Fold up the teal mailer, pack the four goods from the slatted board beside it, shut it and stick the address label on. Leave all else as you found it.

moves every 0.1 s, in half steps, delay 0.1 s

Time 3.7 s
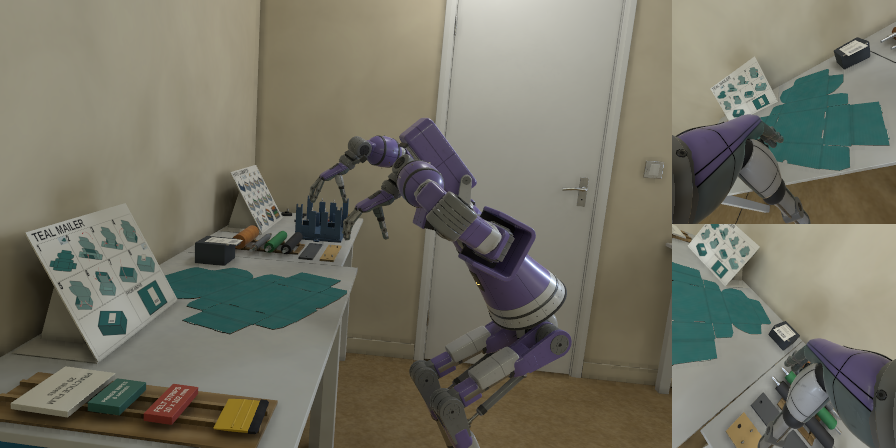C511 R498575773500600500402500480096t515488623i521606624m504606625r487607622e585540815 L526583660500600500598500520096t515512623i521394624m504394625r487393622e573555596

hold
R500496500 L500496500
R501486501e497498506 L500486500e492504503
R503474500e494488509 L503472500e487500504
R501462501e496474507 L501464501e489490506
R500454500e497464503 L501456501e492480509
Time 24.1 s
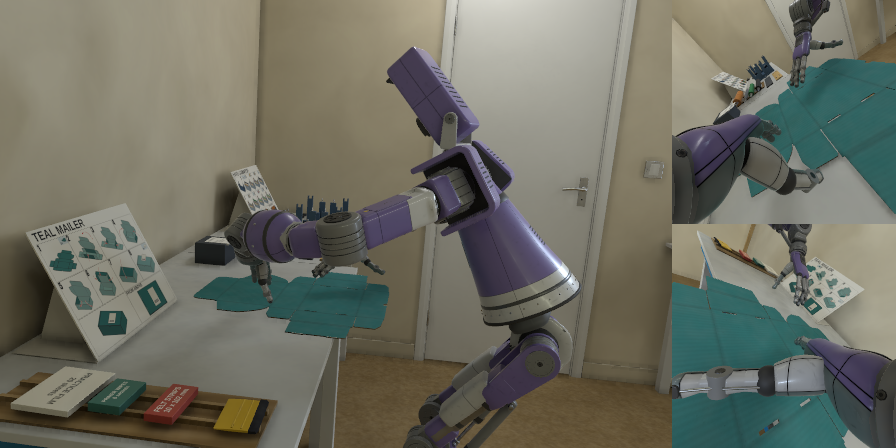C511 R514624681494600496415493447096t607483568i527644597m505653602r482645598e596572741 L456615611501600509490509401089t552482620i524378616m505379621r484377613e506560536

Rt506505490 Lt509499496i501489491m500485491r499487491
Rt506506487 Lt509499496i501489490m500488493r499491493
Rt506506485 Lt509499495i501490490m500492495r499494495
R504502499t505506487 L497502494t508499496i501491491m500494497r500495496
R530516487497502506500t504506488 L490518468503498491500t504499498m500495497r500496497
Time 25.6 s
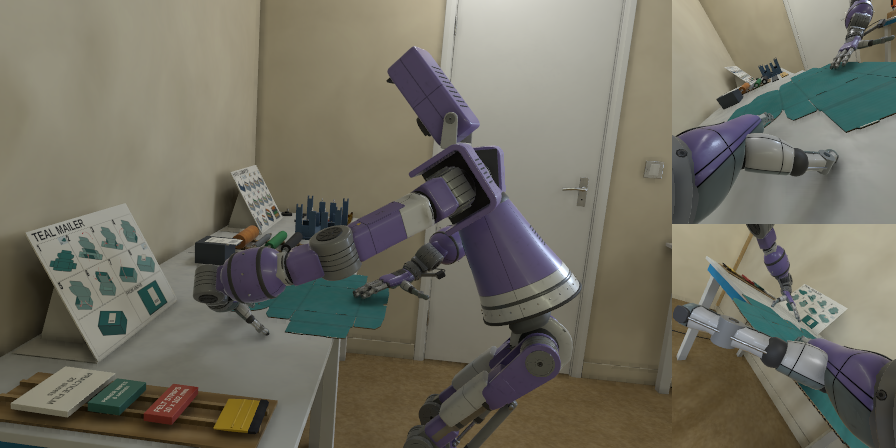C511 R544642664471595484416467456096t623504533i527644597m505653602r483645598e628579733 L450636590521596518498519402096t581478606i527357597m505346602r483355597e503570547

R497520500e498510493 Lt514494486
R500518500m500499501e500508494 Lt513493485
R501518501i500499501m499497504r500500499e499508496 Lt512493484
R500514500i500498502m499495507r499501498e497506497 Lt510492484
Rr499499500e494502500 L499500499t508493485
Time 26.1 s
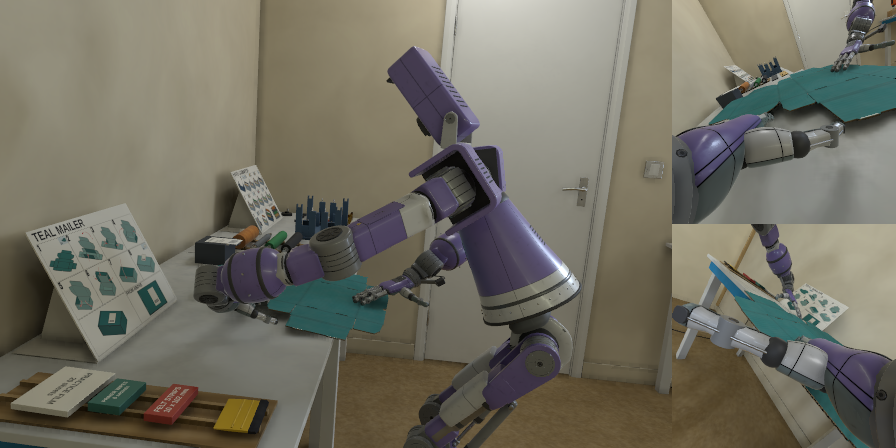C511 R544646664470594484417466456096t623504533i527644597m504656599r482647595e629581730 L450636591521596518498519402096t603468582i527357597m505346602r483355597e503571547

Ri501500500m500493509r500496504 Lt506493486
Ri500501499m501491509r500497504 Lt504494488
Rm501493507r501498503 Lt503495490
Rm501498502r501497504 Lt502496491
Rm502498501r501498503 Lt502496493
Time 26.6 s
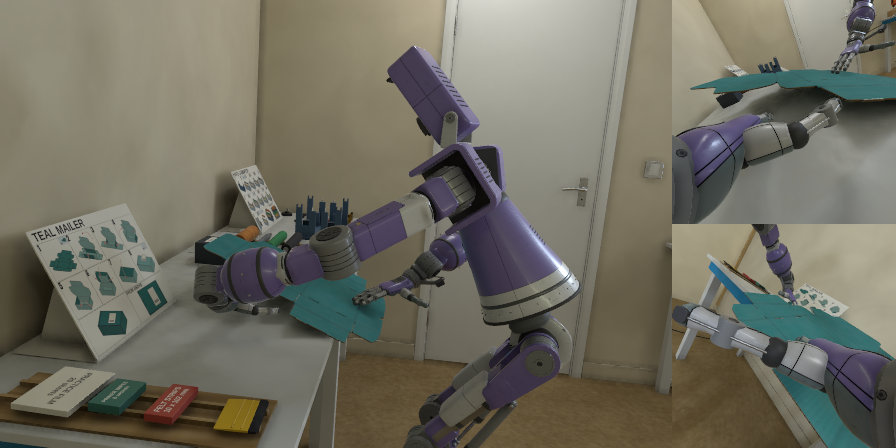C511 R543646664470594484417466456096t623504533i527643597m504652603r482644598e629582730 L450636590521596518498519402091t612458561i527357597m505346602r483355597e503570547

Rm501499500r501498503 L500500506t501497495
Rm501499500r501498502 L502502527t500498497
L506504551e497502503
Rm500498503r500497503 L509506562t500501500e497502506
Rm499496506r500496504 L508506564500498500500t500501500e496504510
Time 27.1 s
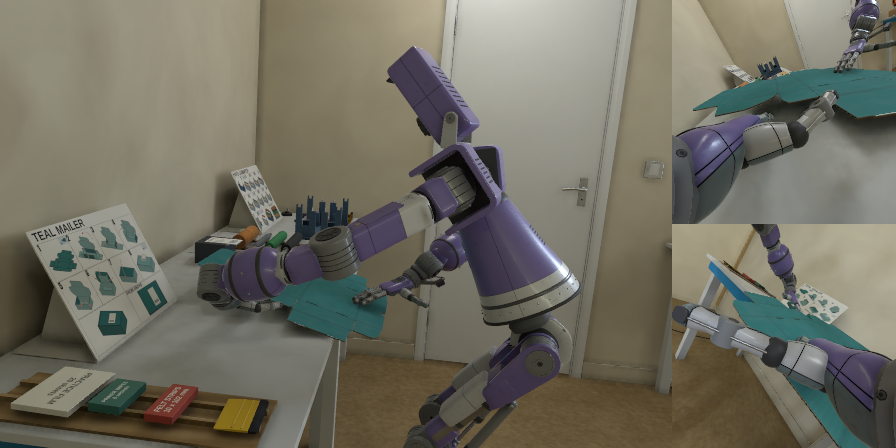C511 R544646664470594484417466456096t623503533i527643597m505654600r483646596e629582730 L451636598521596518498519402087t613454554i527357597m505346602r483355597e503571548

Rm499495507r499496505 L508506566
R500504503m499494507r499495506 L508506564t500500501
R501496504m499494507 L508504564t500499500
R499484504m500495505 L508504561
R487472504m500498501r500499501 L506502540
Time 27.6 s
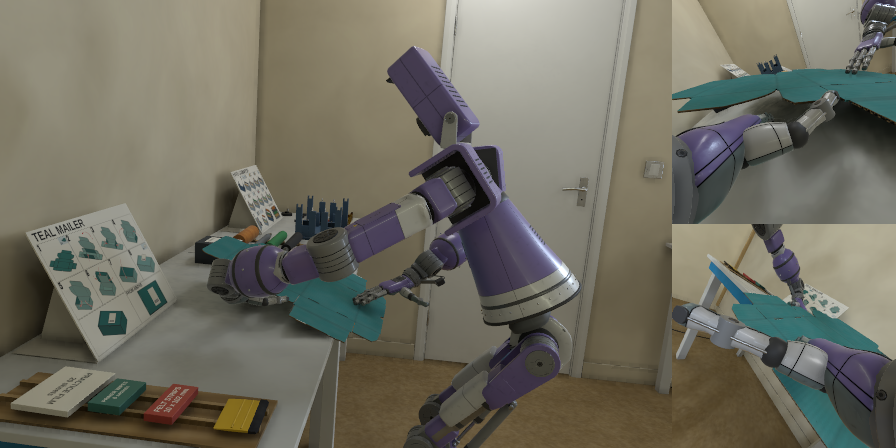C511 R544645664470594484417466456096t623503533i527643597m504651605r482643600e629581730 L453638614521596518499519402088t613455555i527357597m505346602r483355597e502573552

R472464506m500505493r500502497
R444470509m500506492r500504496 Lt500501501i500500499
R422484511500500500500m500503496 Li501499498
R421498510m500500501 Lt500501500i501499497
R439510508r500500499
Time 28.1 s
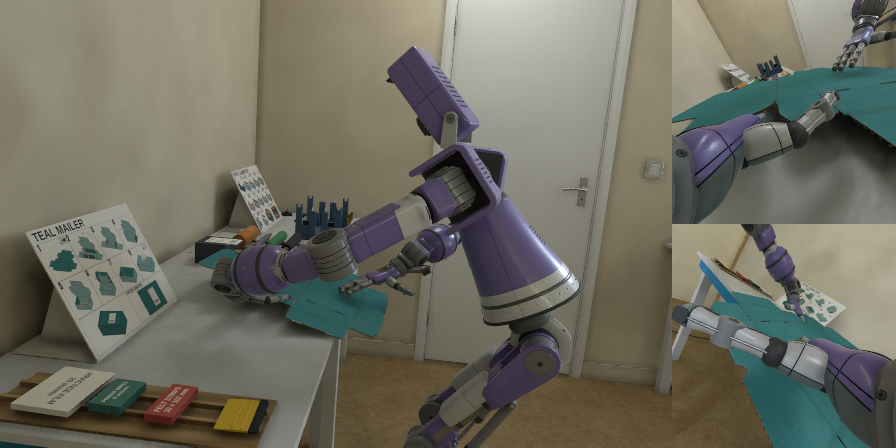C511 R531639667471595485416467456096t623503533i527643597m504654600r482645597e620581734 L454638618521596518499519402088t613455555i527356596m505346602r483355597e502573554

R468522505r500501498 L500500500i500499500
R490528502r500503496 Li499502504
R499534501m500498501r500505493 Lt500500502i499505507
R500536500m500499501r499505493 L503496500t500500501i499504505
R501530501m500496504r499505493 L517478500506504497500i500500501
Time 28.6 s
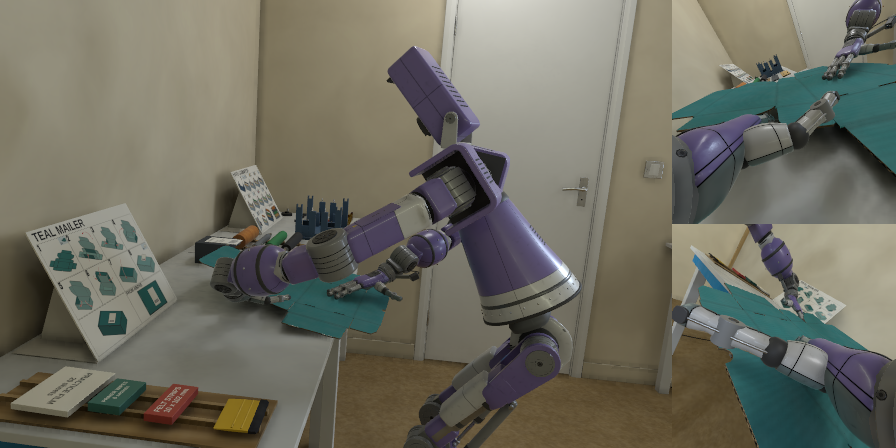C511 R524644667469594484417465456096t623503533i527645595m504657597r483648593e614585732 L454638618521596518499519402087t613455556i526360601m505346602r483355597e502573554

Ri500497504m500490511r498504493 L531456500510506493500i502496495
Ri500493508m500487515 L544450498511506491500i503495494
Ri500489512m500487515r499496505 L552454495510506493500i503495494m500500499
Ri500487514r501492511 L558462495i505495494m500497496e523478445
Ri500487513r502492511 L565468496503506497500i509496494m500496494e525474443
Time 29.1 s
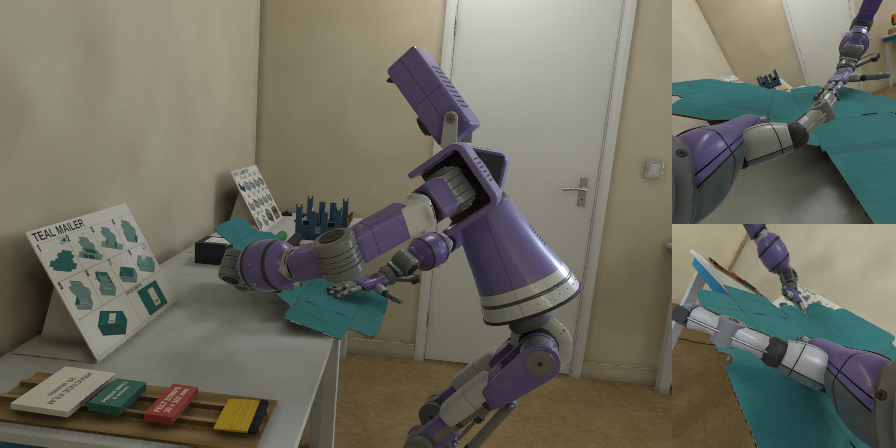C511 R524645667466592482419461456096t623503533i527645595m505659595r481651588e616587731 L464628617526593524497525403088t613455556i522358599m504347602r483355597e505571545

Ri499487513m498489513r502492511 L571478496500504500500i514496494m500500499
Rm497491511r503492510 L572488495499502501500i514497494m500502503
Ri498489510m496492509r503491511 L572492492496496501500i512497493
Ri497491508m496492509r503489511 L571498491493490502500i507496493
Ri497493507m496493508 L571508488493488502500i500495493m500501501
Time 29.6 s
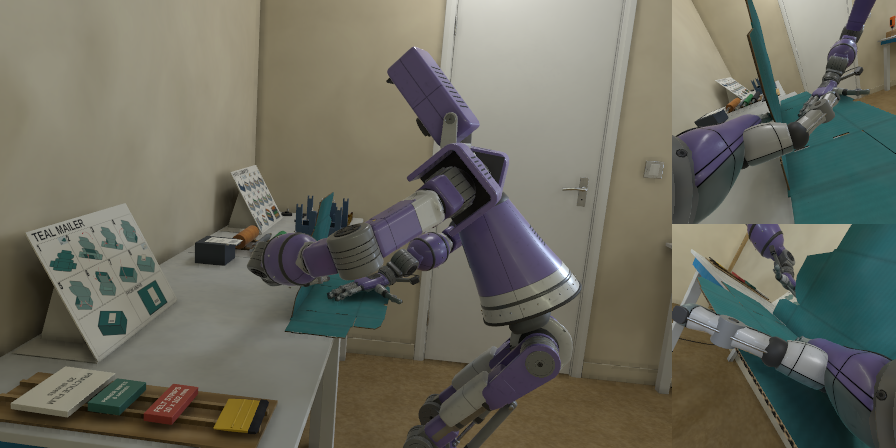C511 R524645667466592482419462456096t623503533i527641599m504653603r483644599e615587731 L482623614526594522500523403090t613455556i534355595m504346601r483355597e513565530

Ri496495505m497494507r501496504 L569516489493488502500i493495493
Ri496498502m497495505r501497502 L565524491492488500500i488495492
Ri497499501m498497503r501499500 L559528494492490500500i489498495
Ri498500499m499501498r501500499 L535520495494494500500i494499498
Ri499500500m500501498r501500500 L513510498i502502504
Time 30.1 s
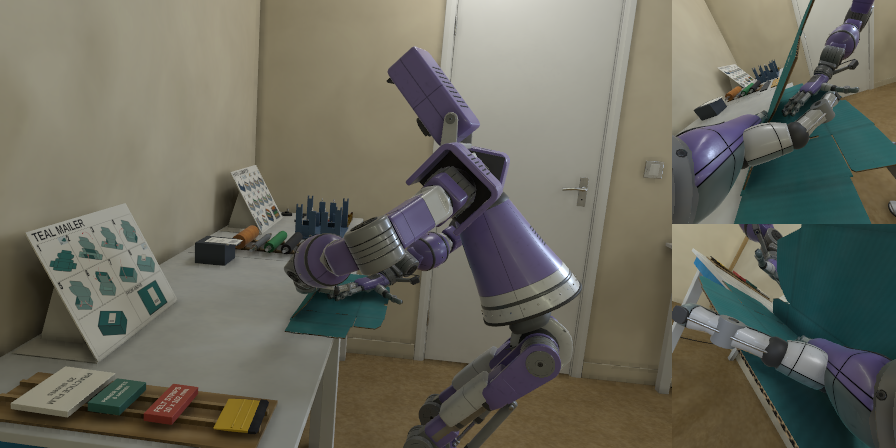C511 R524645667467593483418463456096t623503533i526644596m503655601r483645597e615587731 L498628612523596519512516402093t613455556i520349586m503345600r483355597e521559520

Ri499499502m501500499r500499502 Li507504506m504503504
Ri499495507m501496504r500497505 Li510506510m506505506
Ri500494507m500492508r499495507 Li512510513m506507507
R501510501i500491510m500489512r498492510 L501502499i511513515m505504504
Ri500489511m499493509r498491509 Li511514514m503503502
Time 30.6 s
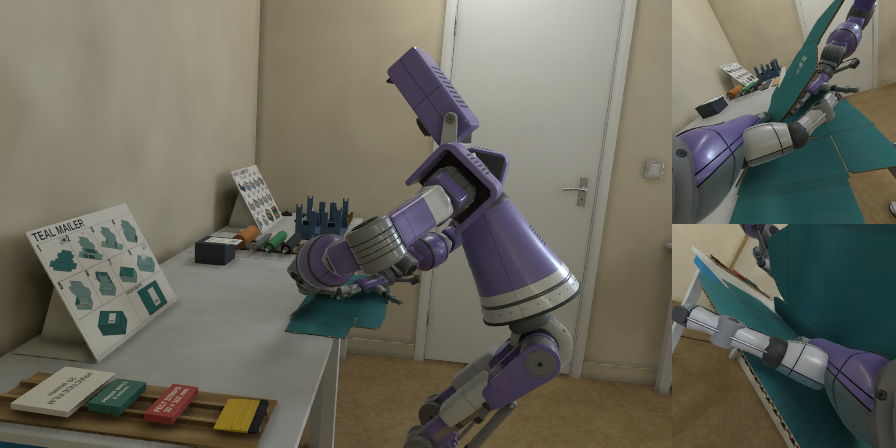C511 R524645667468593483418463456096t623503533i527645596m505655599r483646596e615587731 L498628612523595519513516402089t613455556i528353593m507349604r483355597e522559520

Ri500489511m498495508r497497503 Li509509509m498500499
Ri500490509m497495507r496500499 Li507507506m495497496
Ri500492508r496500498 Li503505505m496496497
Ri500493507m497494506r498501498 Li499504504
Ri500494506m497500499r501500499 Li496506506
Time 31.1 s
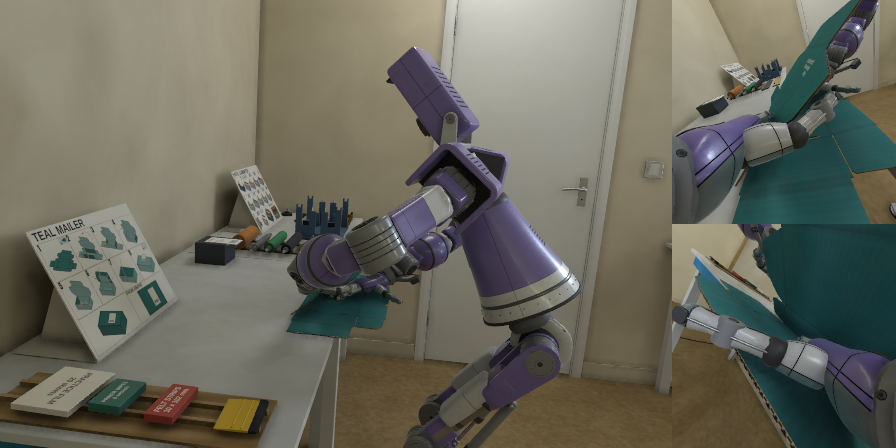C511 R524645667467593482418463456096t623503533i527643598m504654602r479645597e615587731 L498628612523595519514516402090t613455556i530355595m504346601r483355597e522559520

Ri499494506m497503495r503500501 Li495507507
Rm497501497r503499502 Li495509510
Rm498497502r505497505 Li497510511
Ri497491510m501495506r506495506 Li500509511
Ri497489511m503494509r506494508 Li502511511
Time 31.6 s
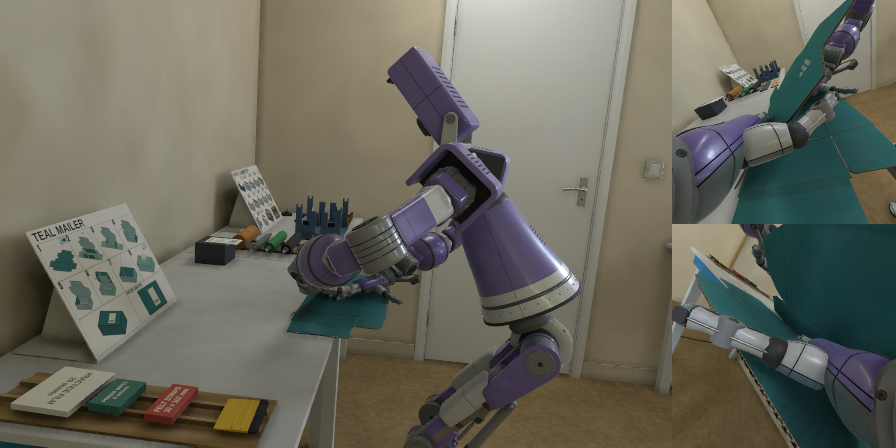C511 R524646667468593483418464456096t622503533i528645595m502655598r482647595e615587731 L499628612523595519512517402089t613455556i524355595m504346602r483355597e522559520

Ri496489511m505495507r505492509 Li505512512
Ri495489511m506495507r503492509 Li507508508
Ri494490510m507493508r501495505 Li507508507
Ri493491509m506492508r498499501 Li506506506
Ri493493507m504497503r496503496 Li505506505
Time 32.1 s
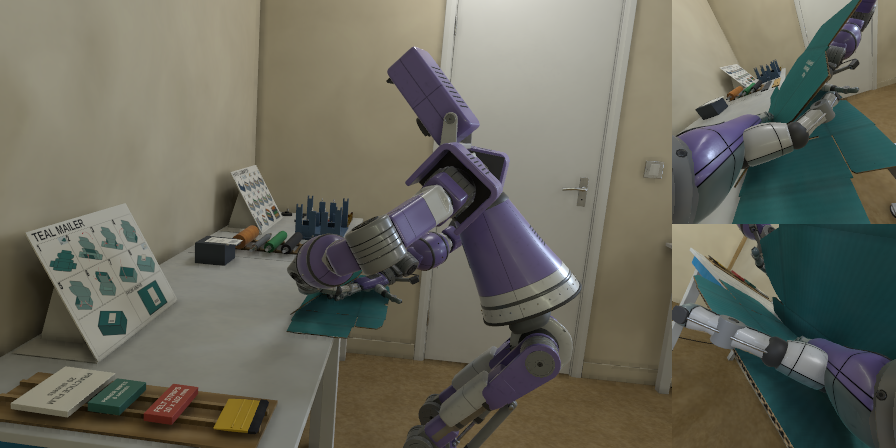C511 R524645667467593483418463456096t622503533i527642598m506653602r484644599e615587731 L498628612523595520513517402089t613455556i528356596m504346602r483355597e522559520

Ri493494506m502502498r496504494 Li503507507
Ri493495505m501501498r496504493 Li501507507
Ri494494506m499502497r500500499 Li500508509
Ri496494506m497501498r502498503 Li499509510
Ri498494506m496497502r503497505 Li498510511
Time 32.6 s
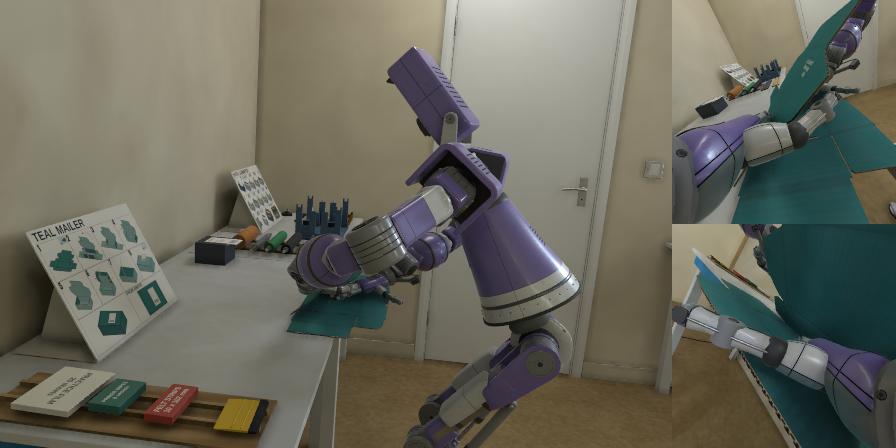C511 R525646667468593483418464456096t622503533i525645595m505657597r480648593e615587731 L499628612523595519513517402089t613455556i527356596m504346602r483355597e522559520

Ri500493508m496494507r502497505 Li499511511
Ri501490510m498490511r503494507
Ri501489511m499492510r504492509 Li501509509
Ri501488512m500492510r504494506 Li502508508
Rm500493508r503495505 Li503507507
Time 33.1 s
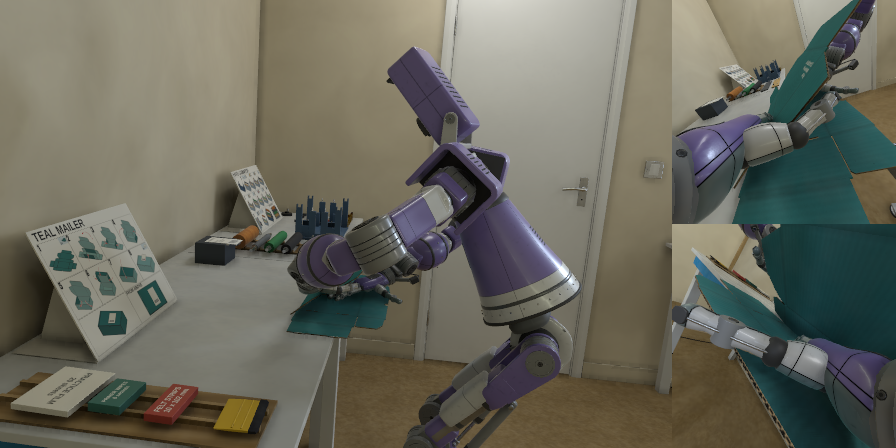C511 R524645667468593483418463456096t622503533i527643597m504654601r483645598e614587731 L499628612523595520512517402089t613455556i526357597m504346602r483355597e522559520

Ri500491509m500492509 Li504507506
Ri499493508r501496503 Li504506506
Ri498495506m499493507r500498502
Ri497496504m498497503r499499501 Li503507508
Ri496498502m498500500r497500501 Li502508509
Ri496500499m498499500 Li502510510
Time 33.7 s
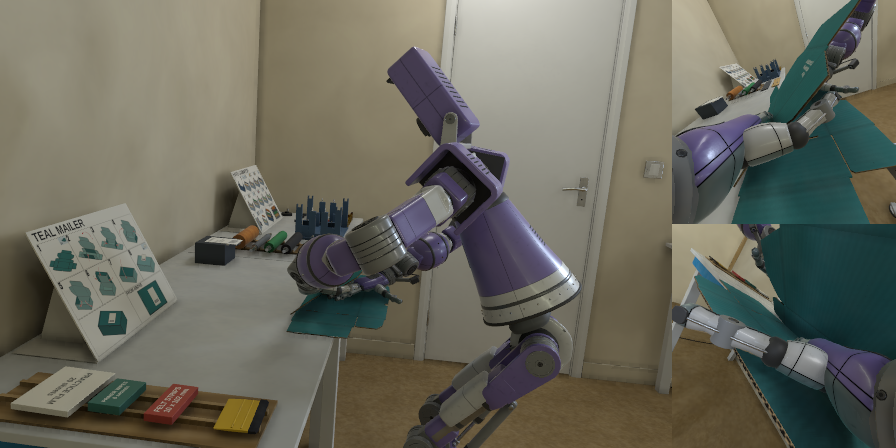C511 R524645667467593482418463456096t622503533i527643598m504654602r483644597e615587731 L499628612523595519513517402089t613455556i527356596m504346602r483355597e522559520

Ri497500500m499500500r497498503
Ri498499501r498496505 Li501509509
Ri499496504m501495506r499494507
Ri501495506m502494507r499498503
Ri502492508m502493508r500500499 Li501508508
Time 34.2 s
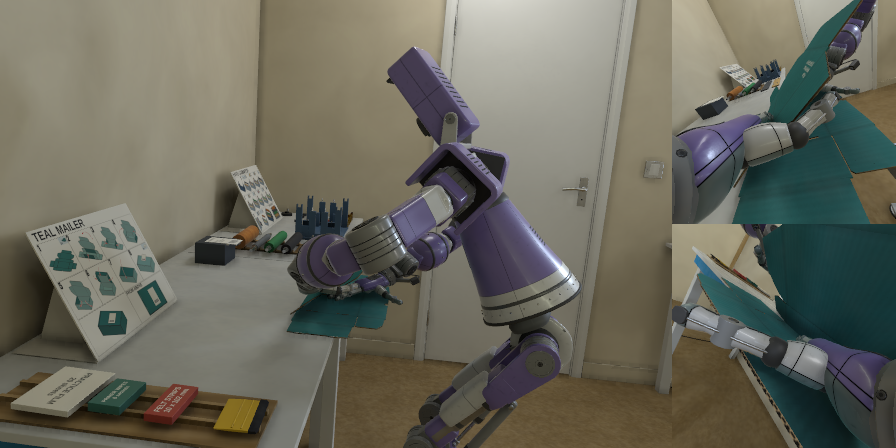C511 R524646667468593483418464456096t622503533i526646594m504657598r481647595e615587731 L499628612523595520513517402089t613455556i527357597m504346602r483355597e522559520

Ri502491509m502491509r500502496
Ri501490511m502489511
Ri500492510m501487513r501498502 Li500508508
Ri499493508m499489512r501497504
Ri498492509m498490511r501497504
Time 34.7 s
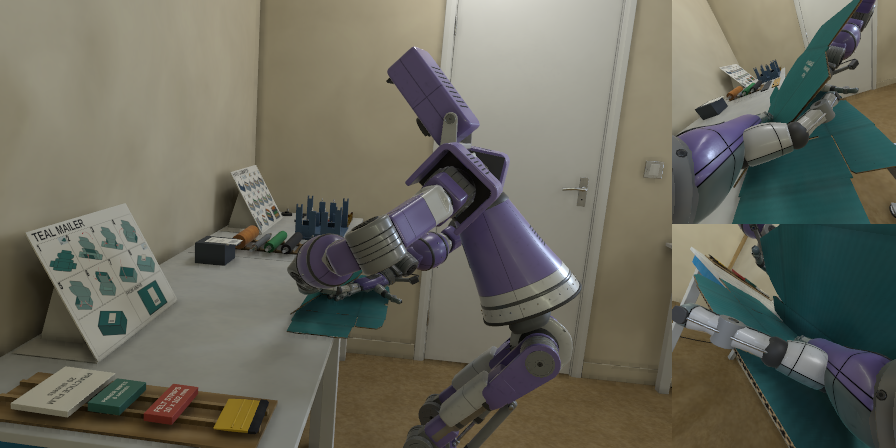C511 R524645667468593483418463456096t622503533i528644597m506654601r482648593e615587731 L499628612523595519513517402089t613455556i527356597m504346602r483355597e522559520

Ri497495505m497490511r500499502 Li501508508
Ri497498502m497490511 Li502508508
Ri498505493m497489511
Rm497492508 Li503509509
Ri500505493m498496504r500499501
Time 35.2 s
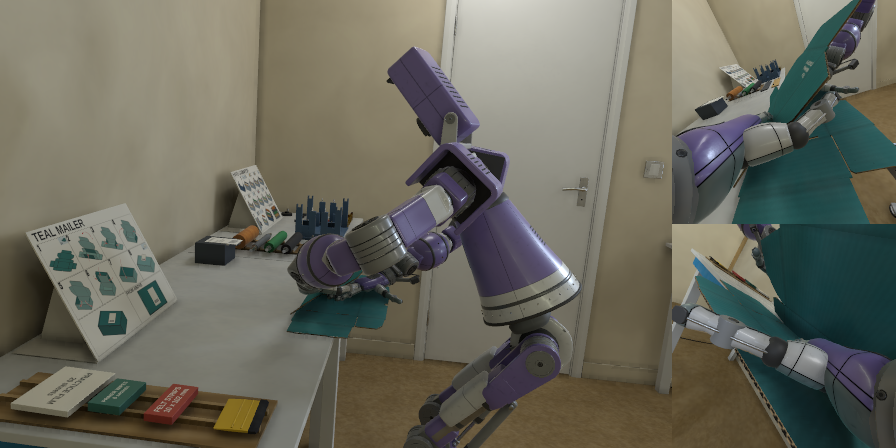C511 R524645667467593482418463456096t622503533i526644597m504654602r482646597e615587731 L499628612523595519512517402089t613455556i526356596m504346602r483355597e522559520

Ri502505493m499496504r500498503 Li503509509
Ri502503496m500495506r500495505
Ri501499501m500492509r500493508
Ri500496505m500490511r500493507
Ri500495506m500489512r500490510 Li501510510
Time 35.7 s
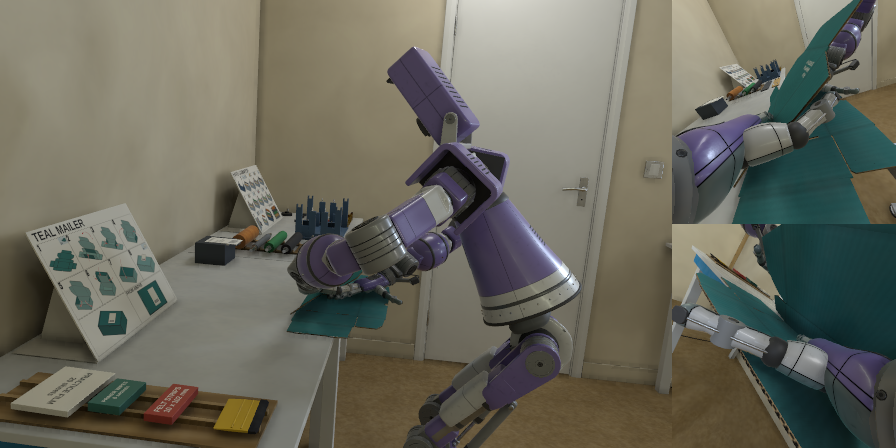C511 R524646667468593483418464456096t622503533i527648591m504656598r483647595e615587731 L499628612523595519513517402089t613455556i527356597m504346602r483355597e522559520

Rm500487514r500489511
Ri500497504m499486514r499489511
Ri500496505r499490510 Li500510510
Ri500496505m499489511r499492509
Rr499494507 Li500509509
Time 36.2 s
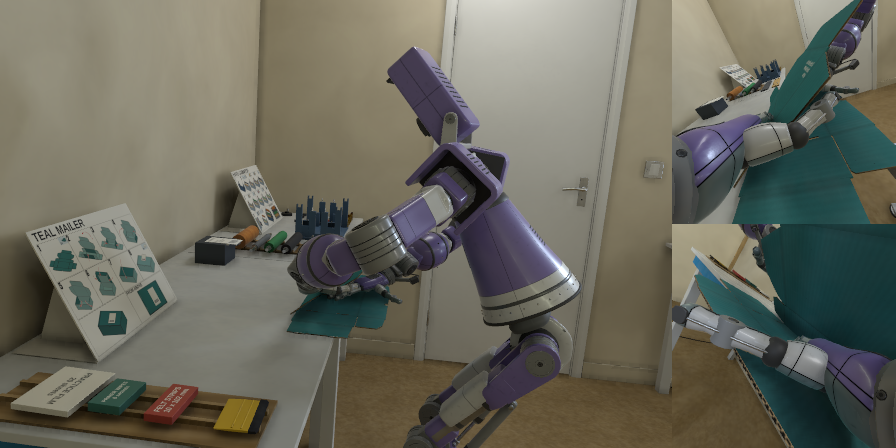C511 R524645667467593483418463456096t622503533i527643597m504653603r482643599e615587731 L499628612523595520513517402089t613455556i527357597m504346602r483355597e522559520

Rm499491509r499495505
Ri501498502m500492507r499496504
Ri501500499m500494506r499498502
Ri501501497m500494506r500498501 Li502508508
Rr500500499
Ri501499501m500492509
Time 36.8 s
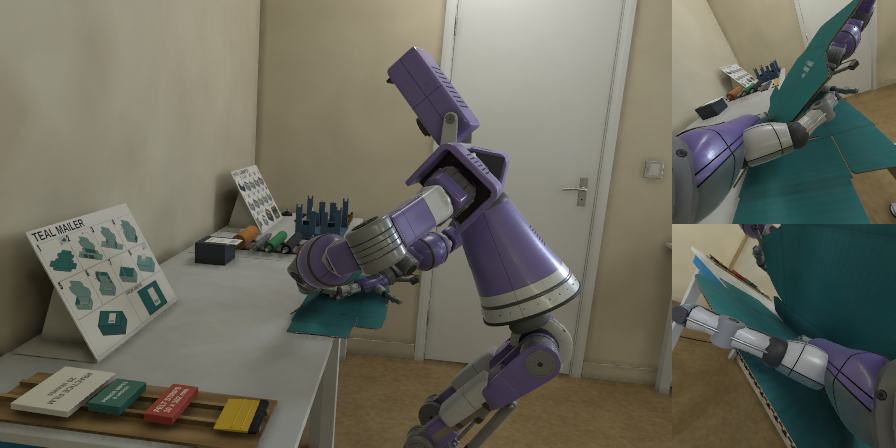C511 R524645667467593483418463456096t622503533i527644595m504655600r482646597e615587731 L499628612523595520512517402089t613455556i526357597m504346602r483355597e522559520

Ri500497504m499489511r499497503 Li503508508
Ri499495507m499488513r499495506 L500506497497502500500
Rm499487514r499494508 L479496499500508500500
Ri499495507m499488513r499495507 L452484503503514500500i502508507
Ri499495507m499487513r499494507 L432478507506516500500i500506506e466514532
Rm499489511 L425482511508516500500i498499499
